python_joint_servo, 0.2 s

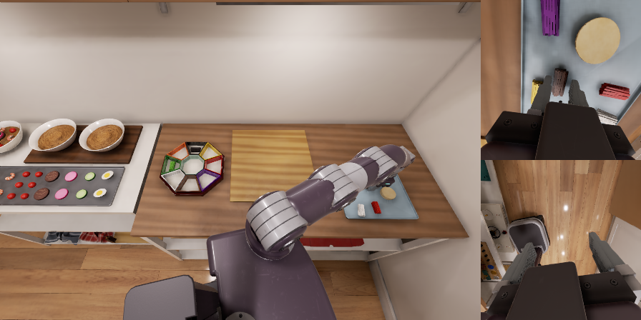R joints 39 26 13 97 0 44 -39, 381 -445 252, 0 0 -100, 0 -100 0, 94. L joints 17 90 -3 38 0 52 -28, 610 358 29, 5 2 -100, -19 -98 -3, 32. Torso joints 762. Base. Head 78 56. Camera -41 69 846, 11 55 -83, 98 -21 0
right.servo_j([0.677, 0.455, 0.231, 1.694, 0.001, 0.763, -0.678])
right.gripper.move(0.094)
left.servo_j([0.299, 1.569, -0.052, 0.660, -0.001, 0.909, -0.493])
left.gripper.move(0.032)
torso.move(0.762)
base.move(0.000, 0.000, 0.000)
head.move(1.362, 0.977)

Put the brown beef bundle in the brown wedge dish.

left.servo_j([0.299, 1.587, -0.052, 0.646, 0.006, 0.900, -0.499])
left.gripper.move(0.030)
head.move(1.359, 0.977)
